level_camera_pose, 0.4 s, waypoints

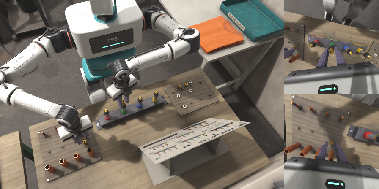R -247 929 313, 0 100 0, 87 0 49, 32. L -63 861 475, 0 100 0, 72 0 69, 27. Base. Camera 991, 3 85 52, 100 -3 0
R438732328500600500587500549032 L484715369500600500572500569027 B500500500

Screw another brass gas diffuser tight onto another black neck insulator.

L484715369500600500572500569000
